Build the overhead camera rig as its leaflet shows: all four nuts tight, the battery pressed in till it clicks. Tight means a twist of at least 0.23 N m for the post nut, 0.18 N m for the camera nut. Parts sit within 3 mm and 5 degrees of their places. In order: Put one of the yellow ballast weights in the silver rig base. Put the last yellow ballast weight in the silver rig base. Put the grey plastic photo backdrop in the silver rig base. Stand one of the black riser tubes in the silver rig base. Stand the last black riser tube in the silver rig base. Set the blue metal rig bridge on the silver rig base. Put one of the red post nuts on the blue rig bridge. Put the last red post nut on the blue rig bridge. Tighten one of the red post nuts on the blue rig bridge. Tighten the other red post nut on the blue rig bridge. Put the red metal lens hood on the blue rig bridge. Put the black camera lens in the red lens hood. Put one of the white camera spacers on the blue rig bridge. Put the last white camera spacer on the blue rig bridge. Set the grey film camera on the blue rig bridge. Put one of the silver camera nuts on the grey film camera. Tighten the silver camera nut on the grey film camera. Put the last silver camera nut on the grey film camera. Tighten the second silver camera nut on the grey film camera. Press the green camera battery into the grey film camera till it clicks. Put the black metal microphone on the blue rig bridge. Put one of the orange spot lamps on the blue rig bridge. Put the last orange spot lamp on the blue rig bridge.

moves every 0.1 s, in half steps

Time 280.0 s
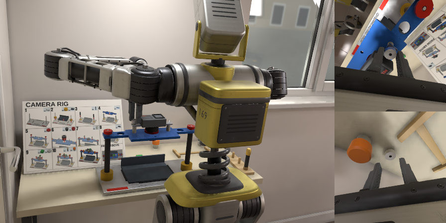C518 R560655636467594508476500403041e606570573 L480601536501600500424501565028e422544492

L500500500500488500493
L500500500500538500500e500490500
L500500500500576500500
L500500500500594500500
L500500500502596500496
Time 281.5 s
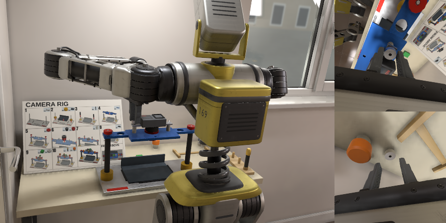C518 R559655636467594508476500403041e605570573 L480601536501600500433501574028e422543492

L500500500500444500500
L500500500500488500493
L500500500500538500500
L500500500500578500500
L500500500500594500500
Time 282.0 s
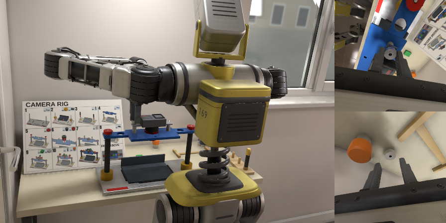C518 R560655636467594508476500403041e605570573 L480601536501600500452501588025e422543492

L500500500502596500495
L500500500502596500500e500498500
L500500500502590500500
L500500500500556500500
L500500500500512500514
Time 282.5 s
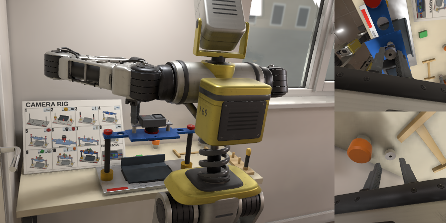C518 R560655635467594508476500403041e605570573 L480601536501600500520500598025e422543492

L500500500500462500503
L500500500500422500500
L500500500498406500500e502494502
L500500500498404500500
L500500502500404500500
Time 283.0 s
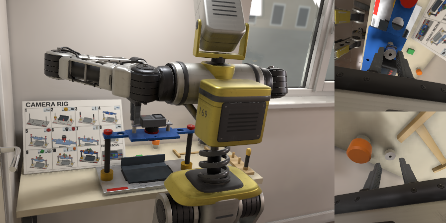C518 R560655636467594508476500403041e605570573 L480601536501600500447501585028e422543492

L500500500500412500500
L500500500500446500500
L500500500500488500493
L500500500500538500500
L500500500500576500500e500496500
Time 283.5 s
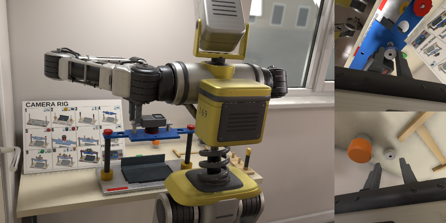C518 R560655636467594508476500403041e605570573 L480601536501600500437501578025e422544492

L500500500502592500500
L500500500502596500494
L500500500500598500500
L500500500500590502500
L500500500502554500500e500492498
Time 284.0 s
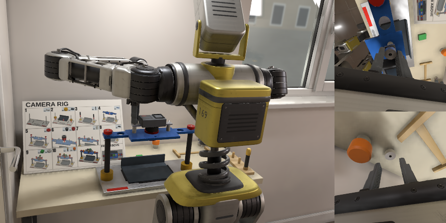C518 R560655636467594508476500403041e605570573 L480601536501600500517500599025e422544492

L500500500500512500514
L500500500500462500503
L500500502500424500500
L500500502500406500500
L500500500500404500500
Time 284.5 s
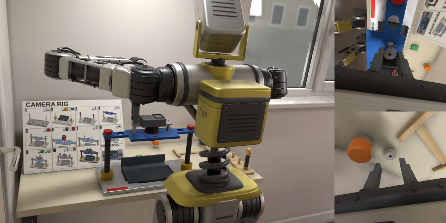C518 R560655636467594508476500403041e606570573 L480601536501600500463500593028e422543492

L500500498500404500500
L500500500500410500500
L500500500500444500500
L500500500500488500493e500494500
L500500500500538500500
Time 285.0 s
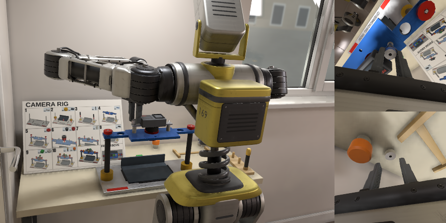C518 R560655636467594508476500403041e605570573 L480601536501600500426500567024e422543492

L500500500500578500500
L500500500500594500500
L500500500500596500496
L500500500502596500500e500494498
L500500500502590500500
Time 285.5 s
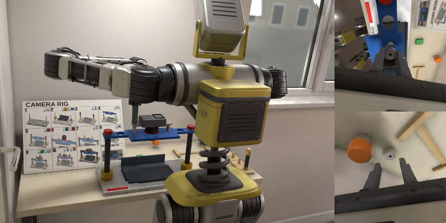C518 R559655635467594508476500403041e605570573 L480601536501600500504500600024e422543492

L500500500500556500500
L500500500500512500515
L500500500500462500504
L500500500500424500500
L500500502498406500500
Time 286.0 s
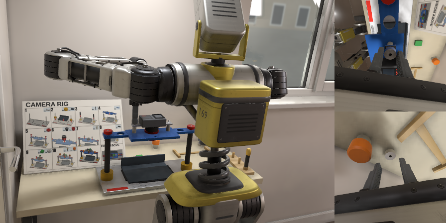C518 R560655636467594508476500403041e606570573 L480601536501600500482500598028e422543492

L500500500498404500500
L500500500500404500500e500494500
L500500500500410500500
L500500500500444500500
hold
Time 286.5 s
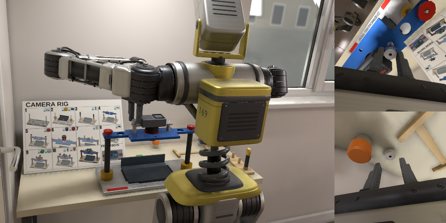C518 R560655635467594508476500403041e605570573 L480601536501600500422501563028e422543492

L500500500500498500500
hold
L500500500500508500493
L500500500500542500500
L500500500500576500500
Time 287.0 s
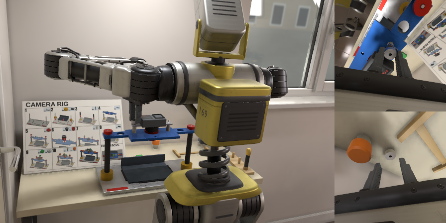C518 R560655636467594508476500403041e605570573 L480601536501600500437501578025e422543492

L500500500502592500500
L500500500502596500495e500494498
L500500500500596500500
L500500500500590500500
L500500500502556500500
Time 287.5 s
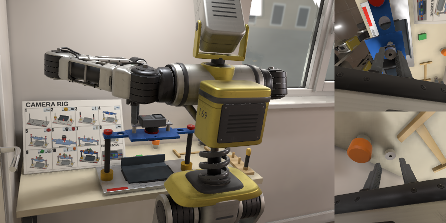C518 R560655636467594508476500403041e606570573 L480601536501600500517500599025e422543492

L500500500500512500514
L500500500500462500503
L500500500500424500500
L500500500500406500500
L500500500498404500500e500492500
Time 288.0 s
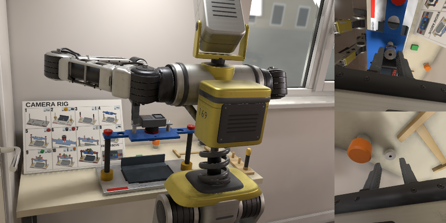C518 R560655636467594508476500403041e606570573 L480601536501600500464500593028e422544492

L500500500498404500500
L500500502500410500500
L500500500500444500500
L500500500500488500493
L500500500500538500500
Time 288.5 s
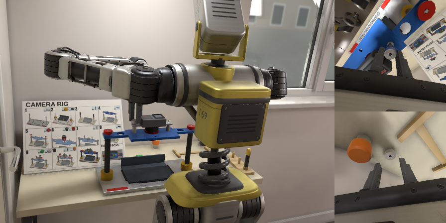C518 R560655636467594508476500403041e606570573 L480601536501600500426501567025e422543492

L500500500500578500500
L500500500502594500500
L500500500502596500494e500498500
L500500500502596500500
L500500500500590500500
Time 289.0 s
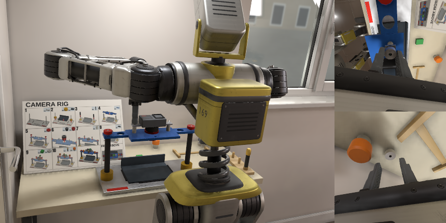C518 R560655635467594508476500403041e605570573 L480601536501600500504500600025e422543492

L500500500500556500500
L500500500500512500514
L500500500500462500503
L500500500500424500500e500492498
L500500502500406500500
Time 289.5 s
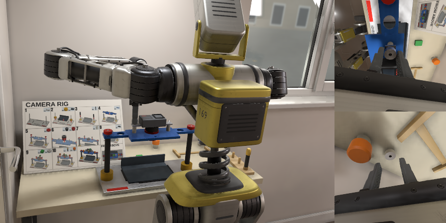C518 R559655636467594508476500403041e606570573 L480602536501600500481500598028e422543492

L500500500498404500500
L500500500498404500500
L500500500500410500500
L500500500500444500500
L500500500500488500493
